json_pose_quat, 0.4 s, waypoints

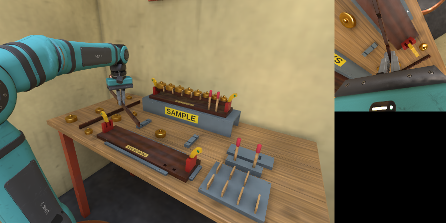R 380 339 165, 0 1 -100, -100 4 0, 6. Base. Camera 147 -459 479, 48 78 -41, 85 -52 1
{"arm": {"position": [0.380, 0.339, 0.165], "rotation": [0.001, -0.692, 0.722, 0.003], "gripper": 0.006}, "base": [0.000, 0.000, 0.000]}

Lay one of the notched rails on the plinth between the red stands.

{"arm": {"position": [0.411, 0.164, 0.128], "rotation": [0.001, -0.831, 0.556, 0.000], "gripper": 0.000}}
